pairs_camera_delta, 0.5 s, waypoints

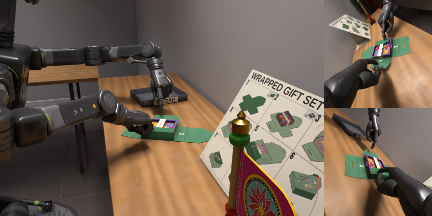R -71 103 941, 18 85 50, 70 -47 54, 0, tips 33 78 95, 29 110 121, 5 40 64, -10 38 59, -22 37 55. L -13 -22 1183, 2 93 36, -39 -32 86, 0, tips 33 -78 95, 29 -110 121, 6 -40 64, -10 -38 58, -22 -37 55. Base. Camera 1211, -2 -94 -35

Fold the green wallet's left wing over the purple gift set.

R: position x=+0 y=+7 z=+1 rotation rx=-1.5 ry=-0.1 rz=+1.2 thumb thumb_x=+0 thumb_y=+1 thumb_z=+0 index index_x=-2 index_y=-9 index_z=+3 middle middle_x=+0 middle_y=+0 middle_z=+0 ring ring_x=+0 ring_y=+0 ring_z=+0 little little_x=+0 little_y=+0 little_z=+1 | L: position x=+7 y=+27 z=+33 rotation rx=-10.3 ry=+1.3 rz=-4.1 thumb thumb_x=+0 thumb_y=+0 thumb_z=+0 index index_x=+0 index_y=+0 index_z=+0 middle middle_x=+0 middle_y=+0 middle_z=+1 ring ring_x=+0 ring_y=+0 ring_z=+0 little little_x=+0 little_y=+0 little_z=+1 | base forward=+0 left=+0 turn_left=+0.0
